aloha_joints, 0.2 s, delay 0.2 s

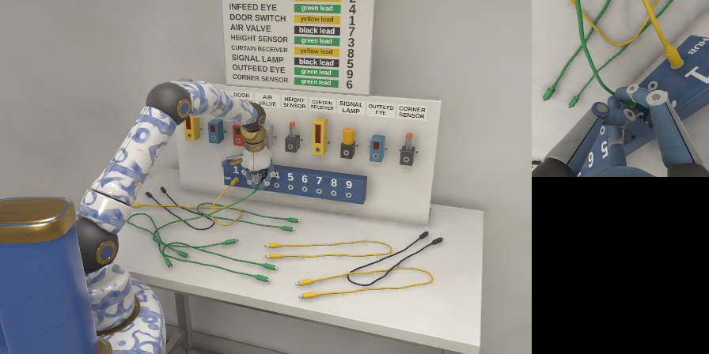R joints 35 42 2 75 8 48 -30, 593 -320 92, 29 -4 -96, 95 -14 29, 15, tips 0 28 101, 8 -4 140, -7 -7 139. Torso joints 509. Base. Camera -869 -382 781, 91 2 -41, 2 -100 -2
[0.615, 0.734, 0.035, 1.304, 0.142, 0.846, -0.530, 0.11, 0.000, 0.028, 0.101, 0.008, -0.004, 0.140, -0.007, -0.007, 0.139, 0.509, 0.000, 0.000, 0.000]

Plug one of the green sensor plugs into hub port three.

[0.610, 0.758, 0.034, 1.260, 0.141, 0.853, -0.525, 0.01, 0.000, 0.028, 0.099, -0.006, -0.001, 0.134, 0.006, 0.000, 0.134, 0.509, 0.000, 0.000, 0.000]
